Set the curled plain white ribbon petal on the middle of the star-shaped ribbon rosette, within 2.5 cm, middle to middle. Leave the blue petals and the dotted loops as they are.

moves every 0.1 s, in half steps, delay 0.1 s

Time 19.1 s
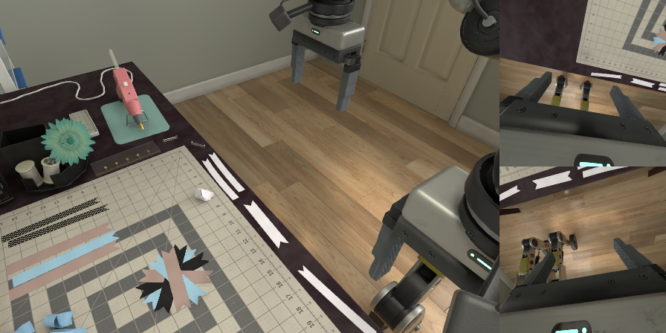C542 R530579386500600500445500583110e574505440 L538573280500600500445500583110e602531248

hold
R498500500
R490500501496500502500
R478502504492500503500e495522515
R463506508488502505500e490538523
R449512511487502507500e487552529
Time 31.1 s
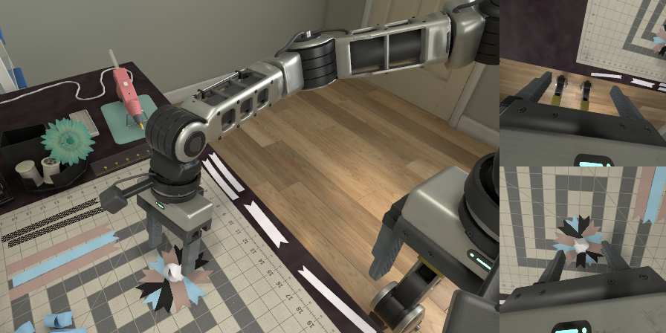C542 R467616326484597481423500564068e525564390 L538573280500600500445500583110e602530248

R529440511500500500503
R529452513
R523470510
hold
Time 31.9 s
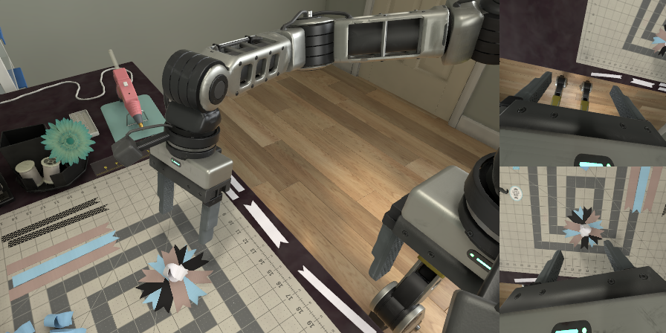C542 R474601329484597481423500564076e525560397 L538573280500600500445500583110e602531248

hold
hold
hold
hold
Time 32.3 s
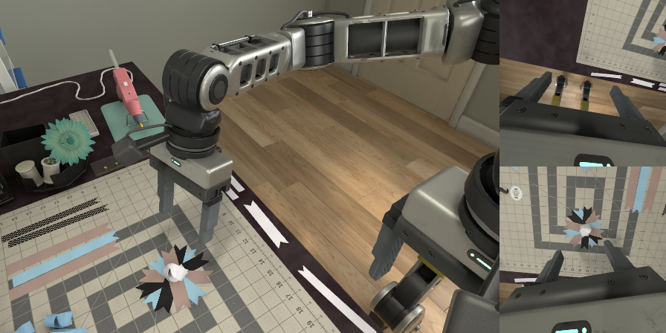C542 R474601329484597481423500564076e525560397 L538573280500600500445500583110e602530248

hold
hold
hold
hold
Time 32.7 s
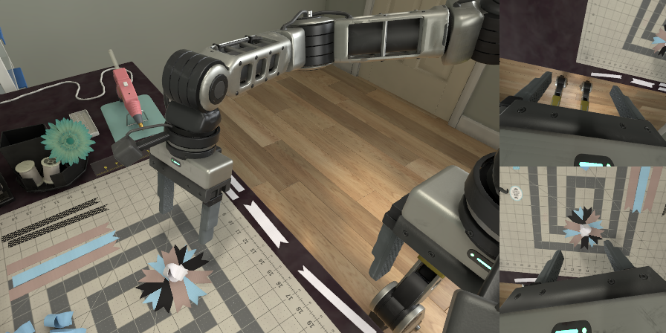C542 R474601329484597481423500564076e525560397 L538573280500600500445500583110e602530248

done
